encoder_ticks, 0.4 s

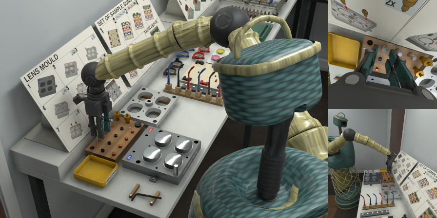R joints 119 5 45 80 -49 -60 15, 840 83 89, 0 0 -100, 61 -80 0, 29. Torso joints 585. Base. Camera -404 477 1115, 72 -37 -59, -47 -88 -1
3404,2101,2564,2957,1492,1365,2216,29,585,0,0,2048

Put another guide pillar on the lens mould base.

3397,2100,2559,2957,1489,1373,2213,29,585,0,0,2048
